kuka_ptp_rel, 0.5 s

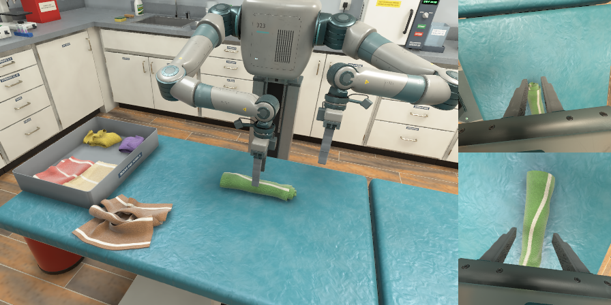R joints 72 9 -91 97 70 -89 -2, 527 63 68, 3 -1 -100, -100 0 -3, 82. L joints 69 55 -72 130 70 -95 -19, 514 262 182, 21 0 -98, 98 -1 21, 30. Torso joints 697. Base. Camera 1355 207 724, -79 -24 -56, -31 95 3

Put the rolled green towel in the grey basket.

R: PTP_REL {A1 0.23, A2 0.04, A3 -0.25, A4 0.04, A5 0.21, A6 0.22, A7 0.08}
